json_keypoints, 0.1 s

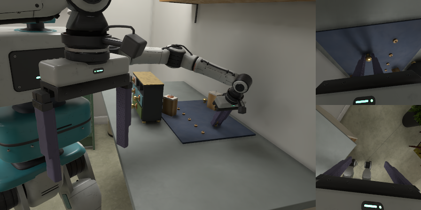R 429 -96 261, 0 0 -100, 0 -100 0, 128. L 314 674 30, -42 24 -88, -51 -86 0, 23. Base. Camera 735 -311 497, -58 73 -36, 77 63 6
{"right": {"points": [429.2, -96.2, 380.8, 429.4, -22.0, 261.0, 429.3, -170.0, 260.7]}, "left": {"points": [364.3, 645.2, 134.9, 303.5, 655.8, 29.8, 325.3, 692.9, 29.7]}, "base": [0.0, 0.0, 0.000]}

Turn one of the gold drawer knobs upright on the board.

{"left": {"points": [364.2, 645.4, 131.3, 306.1, 660.5, 26.2, 322.5, 688.4, 26.1]}}
